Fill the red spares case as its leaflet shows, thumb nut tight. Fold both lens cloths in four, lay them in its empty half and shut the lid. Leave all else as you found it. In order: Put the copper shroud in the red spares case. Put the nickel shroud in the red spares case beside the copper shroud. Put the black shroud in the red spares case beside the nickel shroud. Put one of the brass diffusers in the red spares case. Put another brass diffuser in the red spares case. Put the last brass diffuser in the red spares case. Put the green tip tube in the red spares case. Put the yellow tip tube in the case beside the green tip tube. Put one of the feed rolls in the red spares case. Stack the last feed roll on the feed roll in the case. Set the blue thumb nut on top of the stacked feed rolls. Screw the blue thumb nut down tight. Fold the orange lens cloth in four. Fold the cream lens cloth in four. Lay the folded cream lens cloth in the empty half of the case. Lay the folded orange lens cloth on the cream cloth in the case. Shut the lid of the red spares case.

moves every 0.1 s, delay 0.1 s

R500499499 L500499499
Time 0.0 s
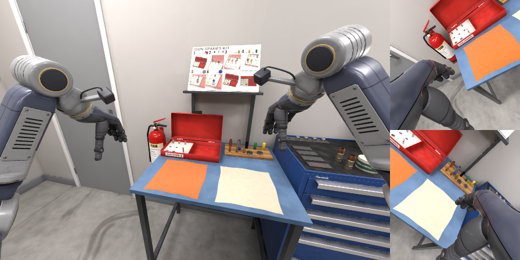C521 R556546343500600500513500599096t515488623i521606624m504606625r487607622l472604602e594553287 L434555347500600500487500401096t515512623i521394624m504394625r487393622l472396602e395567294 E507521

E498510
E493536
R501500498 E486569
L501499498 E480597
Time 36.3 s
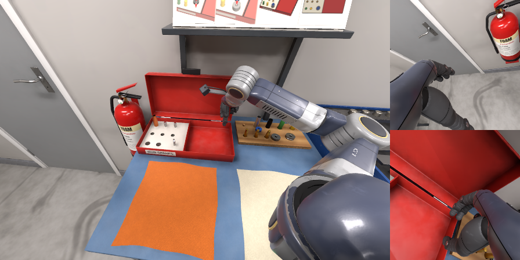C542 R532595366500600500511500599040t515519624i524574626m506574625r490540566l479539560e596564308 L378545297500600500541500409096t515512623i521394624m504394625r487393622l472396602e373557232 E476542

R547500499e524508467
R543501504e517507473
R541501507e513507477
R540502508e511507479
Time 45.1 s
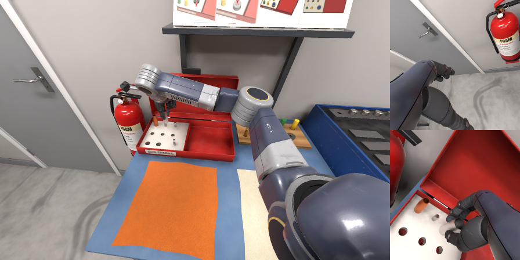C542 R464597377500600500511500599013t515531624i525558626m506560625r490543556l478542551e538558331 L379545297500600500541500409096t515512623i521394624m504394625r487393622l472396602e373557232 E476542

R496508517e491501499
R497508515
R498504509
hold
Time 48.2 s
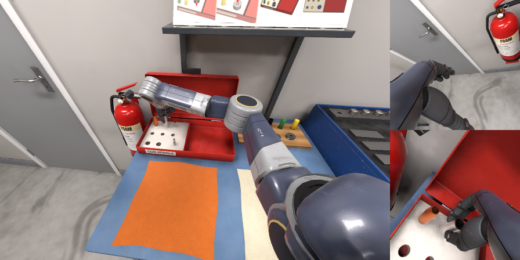C542 R461609385500600500511500599013t516530625i524558626m507559625r490543556l478542551e533564331 L379545297500600500541500409096t515512623i521394624m504394625r487393622l472396602e373557232 E476542

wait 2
Rt500509497i499495498m500496498
Rt500502500i500499500m500499500
Rt500499500i500501500m500501500
Rt500498500i500503500m500503500
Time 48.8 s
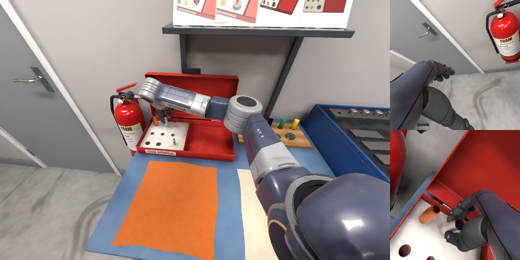C542 R461610385500600500511500599016t516529625i524559626m507560625r490543556l478542551e533564331 L379545297500600500541500409096t515512623i521394624m504394625r487393622l472396602e373557232 E476542

Rt500497500i500504500m500504500
Rt500495500i500509500m500507500r500499501l500499501
Rt500491500i500513500m500511500r500497503
Rt500494500r500498506l501498505
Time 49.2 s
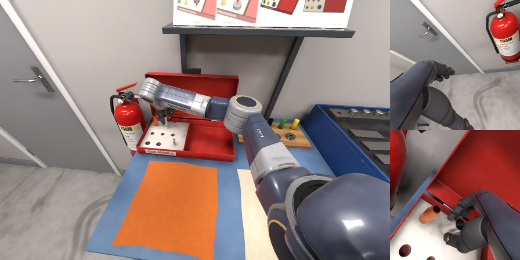C542 R461610385500600499511501599026t516525625i524565626m507566625r490542557l478541551e533564331 L379545297500600500541500409096t515512623i521394624m504394625r487393622l472396602e373557232 E476542

Rr500499504l501499504
Rt499500500r500500503l501498504
Rr500500502l501498503
Rr500500502l500499503
Rr500500502l500500502
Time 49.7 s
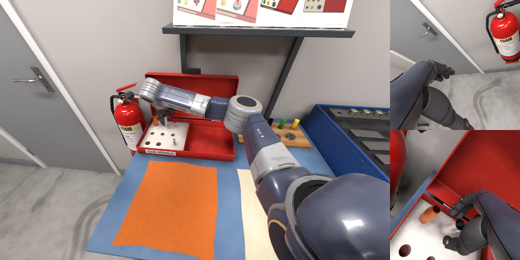C542 R461610385500600500511500599038t515520625i524574626m507573625r490540563l479538558e533564331 L379545297500600500541500409096t515512623i521394624m504394625r487393622l472396602e373557232 E476542

Rr500500502
Rr500500502l500501501
Rr500500502
hold
R501497499
R501490499
R501483499
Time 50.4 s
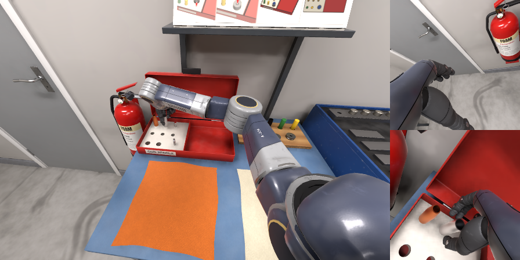C542 R461610385500600500511500599038t515520625i524574626m507573625r490540566l479539559e533564331 L379545297500600500541500409096t515512623i521394624m504394625r487393622l472396602e373557232 E476542

R501481499
R501481499e498487499
R502481499e496488500
R505482495t500499500m499501500e502492500
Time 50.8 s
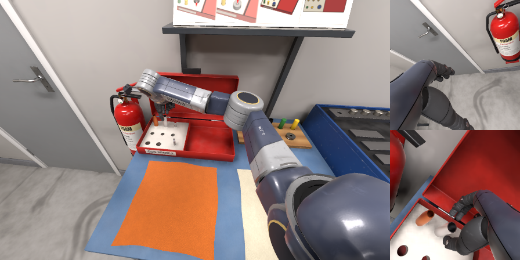C542 R461602384500600500511500599038t515520625i524574626m507573625r490540566l479539559e533560331 L379544297500600500541500409096t515512623i521394624m504394625r487393622l472396602e373556232 E476542

R513487482e516496501
R521491471e526496501
R524490467501500500500
R528492471
